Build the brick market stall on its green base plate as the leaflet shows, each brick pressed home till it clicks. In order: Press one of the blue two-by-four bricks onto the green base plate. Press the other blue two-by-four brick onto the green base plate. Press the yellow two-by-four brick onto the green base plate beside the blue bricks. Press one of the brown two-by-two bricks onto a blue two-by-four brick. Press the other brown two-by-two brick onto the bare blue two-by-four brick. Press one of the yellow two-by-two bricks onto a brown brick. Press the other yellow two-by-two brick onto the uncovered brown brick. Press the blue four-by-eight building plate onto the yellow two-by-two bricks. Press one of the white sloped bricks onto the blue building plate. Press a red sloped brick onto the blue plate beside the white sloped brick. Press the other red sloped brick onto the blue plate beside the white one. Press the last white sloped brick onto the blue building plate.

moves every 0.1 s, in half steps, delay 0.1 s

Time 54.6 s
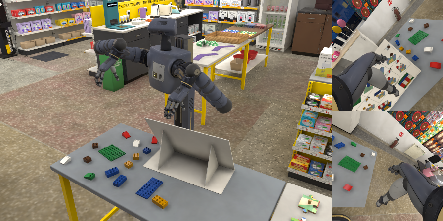C527 R414646630500600500422500437096t515488623i521606624m504606625r487607622l472604602e390617711 L507663564500600500578500563096t515512623i521394624m504394625r487393622l472396602e575673601

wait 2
R504502501499500497500
R509506499499500491500
R515508499497500484500e496504505
R522510499496500480500e495502509
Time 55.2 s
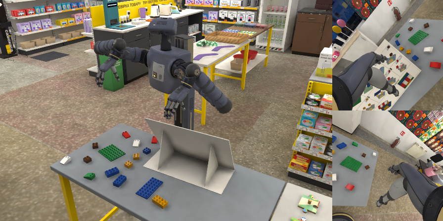C527 R415646630503600499422502437096t515488623i521606624m504606625r487607622l472604602e389618711 L507663564500600500578500563096t515512623i521394624m504394625r487393622l472396602e575673601

R527512501494500475500e492504512
R534514499495502466500e489510513
R540512501493504459500e489512515
R548508502493504453500e489512515
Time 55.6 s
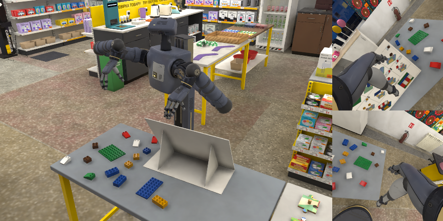C527 R423649629525597495424517438096t515488623i521606624m504606625r487607622l472604602e388619713 L507663564500600500578500563096t515512623i521394624m504394625r487393622l472396602e575673601

R554502504495506447500e485516520
R558496505495510441500e485518520
R561488506495512435500e483520526
R561476508497516429500e485518525
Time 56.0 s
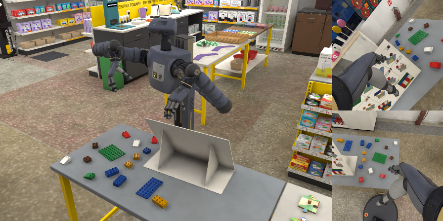C527 R436649630560579489432544441096t515488623i521606624m504606625r487607622l472604602e385622717 L507663564500600500578500563096t515512623i521394624m504394625r487393622l472396602e575673601

R561462508501520422500e484520528
R554448508503522417500e483522530
R544436508507524411500e483526532
R530424506513528407500e484524535
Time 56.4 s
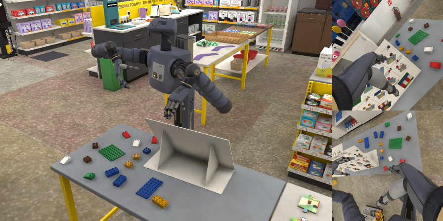C527 R449638631591534478459576450096t515488623i521606624m504606625r487607622l472604602e382626723 L507663564500600500578500563096t515512623i521394624m504394625r487393622l472396602e575673601

R513414505517530400500e485524537
R494408500522532398500e485530539
R471408499526532393500e486530540
R447412495531532390500e488528542
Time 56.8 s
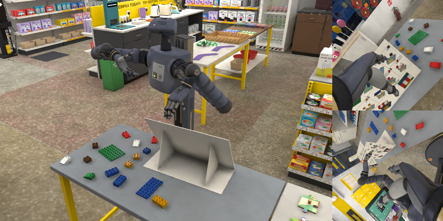C527 R451617630586471457514593466096t515488623i521606624m504606625r487607622l472604602e378631730 L507663564500600500578500563096t515512623i521394624m504394625r487393622l472396602e575673601

R425424491536532388500e490528543
R404438491539532386500e490534541
R387458489542532383500e492534542
R376482492544530382500e494526549
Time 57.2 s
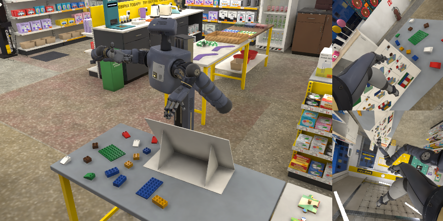C527 R432600627530438428575562478096t515488623i521606624m504606625r487607622l472604602e376637739 L507663564500600500578500563096t515512623i521394624m504394625r487393622l472396602e575673601

R368510495545528380500e497526547
R367532501545528380500
R370554509544530382500
R377572519544532382500
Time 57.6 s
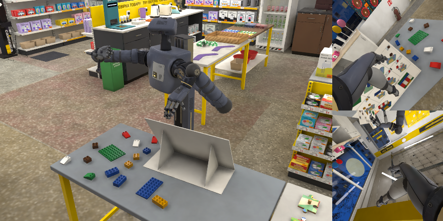C527 R405603625473462411596501471096t515488623i521606624m504606625r487607622l472604602e375641749 L507663564500600500578500563096t515512623i521394624m504394625r487393622l472396602e575673601

R390584530544534384500e502514543
R405586544541536391500e504510544
R424582555537538403500e505506542
R441568562535540415500e503498535
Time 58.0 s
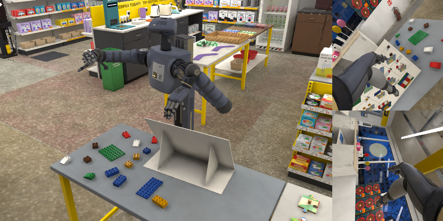C527 R378625633447535423552442437096t515488623i521606624m504606625r487607622l472604602e375645759 L507663564500600500578500563096t515512623i521394624m504394625r487393622l472396602e575673601

R456556567531538426500e505496529
R468540569530538436500e504494527
R476532572528536444500
R483524575527534452500
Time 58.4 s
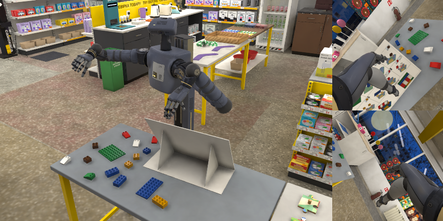C527 R370638648459576450500445416096t515488623i521606624m504606625r487607622l472604602e377644766 L507663564500600500578500563096t515512623i521394624m504394625r487393622l472396602e575673601

R492516573524534460500e504488518
R497512571523532463500e504492514
R502508568522528467500e504492514
R505504567520526473500e505488516
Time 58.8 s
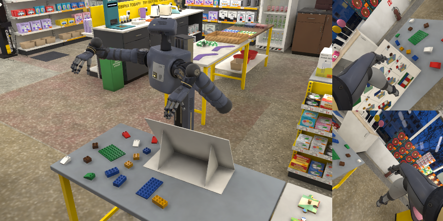C527 R368642665475593472466465413096t515488623i521606624m504606625r487607622l472604602e378642770 L507663564500600500578500563096t515512623i521394624m504394625r487393622l472396602e575673601

R510504565519524475500e504488512
R511502561518520479500e504490512
R511500554517518481500e503492510
R509500547514516484500e504492508
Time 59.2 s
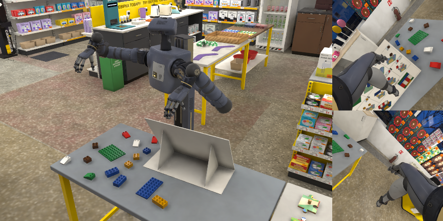C527 R371643679489599488447484417096t515488623i521606624m504606625r487607622l472604602e379640774 L507663564500600500578500563096t515512623i521394624m504394625r487393622l472396602e575673601

R509500541513514487500e502494505
R509498535512512489500e501498504
R507498528510508491500
R506498521506506494500
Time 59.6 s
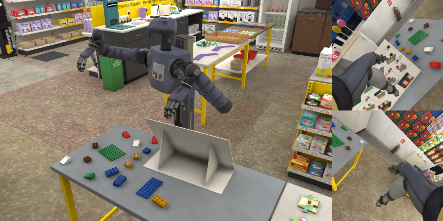C527 R373643688498600498438497422096t515488623i521606624m504606625r487607622l472604602e379639776 L507663564500600500578500563096t515512623i521394624m504394625r487393622l472396602e575673601

R504500514503504497500
R502500507
hold
hold
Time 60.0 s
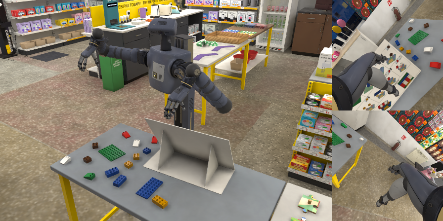C527 R374643690500600499436499423096t515488623i521606624m504606625r487607622l472604602e380638777 L507663564500600500578500563096t515512623i521394624m504394625r487393622l472396602e575673601

hold
Rm500499500
Ri498500500m500485500r500492501l500499501
Ri496500500m500453485r500462496l502480507
Ri495500500m501446465r502438471l505448498
Rm502461454r503449450l507439471
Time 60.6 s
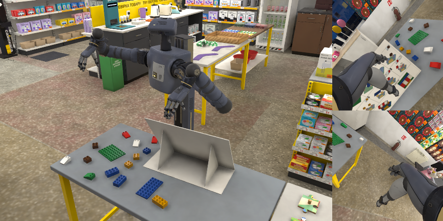C527 R374643690500600500436500423092t515488623i519606624m504583623r487591623l472598605e380638777 L507663564500600500578500563096t515512623i521394624m504394625r487393622l472396602e575673601

Ri498500500m502484466r503477453l505462452
Rl502488465
Rr500500492l500501484
hold
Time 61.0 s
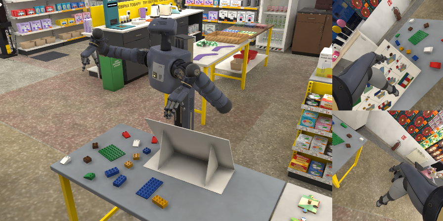C527 R374643690500600500436499423072t515488623i515605624m506544576r490540569l479538565e380638777 L507663564500600500578500563096t515512623i521394624m504394625r487393622l472396602e575673601

Rr500500499l500501497 B498500503
Rr500500499 B493500513
B485500528
R506498500 L506498502 B477499544
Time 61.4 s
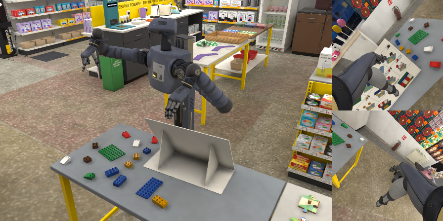C527 R374643690500600500437500422072t515488623i515606624m506543575r490540567l478539560e380638776 L508663564500600500578500563096t515512623i521394624m504394625r487393622l472396602e578673602

L509498503 B470498556
B465498565
R502498501 B461498570
B459497574
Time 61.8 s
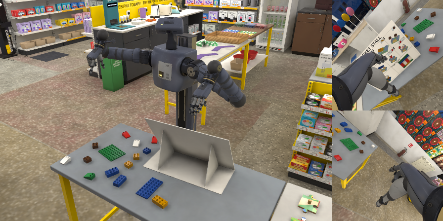C527 R390643677500600500450500413072t515488623i515606624m506543575r490540566l478539560e381638763 L543663575500600500566500575096t515512623i521394624m504394625r487393622l472396602e603673623

L501498503 B459497575
R502500501 B461497571
B464498564
L496500499 B469498556
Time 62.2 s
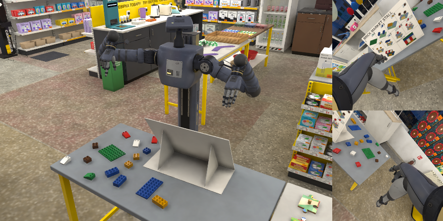C527 R414643665500600500470499405072t515488623i515606624m506543575r490540566l478539560e386638747 L585663599500600500548500588096t515512623i521394624m504394625r487393622l472396602e633673658

B475499545
R496500499 L496500499 B482499532
R496500499 L495500496 B490499517
B498500508
